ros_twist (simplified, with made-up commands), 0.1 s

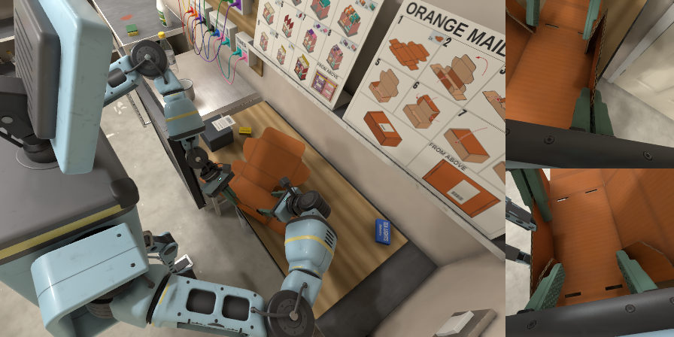R 468 -202 930, -20 67 -71, 96 29 0, 71. L 377 -121 928, 20 -67 -71, -95 -30 1, 3. Base. Camera 194 -477 1713, 34 45 -83, 79 -61 -1

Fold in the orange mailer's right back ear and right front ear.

right_twist: {linear: {x: -0.025, y: 0.029, z: 0.017}, angular: {x: 0.00, y: 0.00, z: 0.00}}
right_gripper: {position: 0.036}
left_twist: {linear: {x: 0.000, y: 0.000, z: 0.000}, angular: {x: 0.00, y: 0.00, z: 0.00}}
left_gripper: {position: 0.000}
cmd_vel: {linear: {x: 0.000, y: 0.000}, angular: {z: 0.00}}
